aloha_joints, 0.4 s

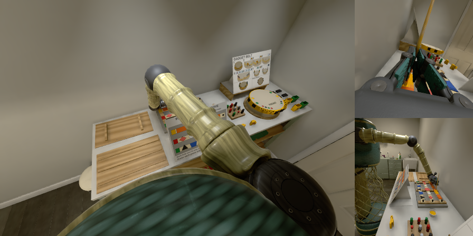R joints 92 -5 -6 64 -81 -94 -30, 833 -431 127, -10 -99 8, -100 10 1, 7. Torso joints 827. Base. Head -27 50. Camera 119 -35 821, 58 -29 -76, -45 -89 0
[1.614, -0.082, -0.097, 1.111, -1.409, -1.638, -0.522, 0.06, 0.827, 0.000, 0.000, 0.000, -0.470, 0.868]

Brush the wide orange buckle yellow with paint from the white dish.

[1.610, -0.083, -0.100, 1.099, -1.415, -1.630, -0.524, 0.00, 0.827, 0.000, 0.000, 0.000, -0.470, 0.868]
